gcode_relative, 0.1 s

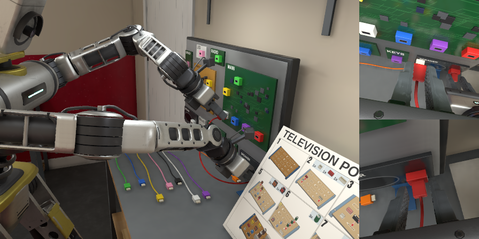R 689 14 87, 66 28 -70, 39 -92 -1, 30. L 600 109 243, 65 27 -70, 39 -92 0, 17. Base. Camera 508 -711 524, -3 94 -35, 100 4 1

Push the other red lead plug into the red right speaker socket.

T1 G91 G1 X-6.3 Y-2.2 Z8.8
T2 G91 G1 X-0.1 Y-0.9 Z2.9 A0.0 B0.0 C0.0 S0.0
